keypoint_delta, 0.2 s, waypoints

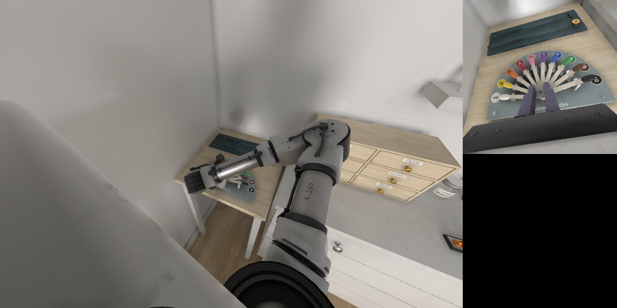R -41 541 429, 29 68 67, 91 1 -41, 17. Camera 1418, 0 70 72, 100 0 0

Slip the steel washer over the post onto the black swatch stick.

R499504501516500493484500507
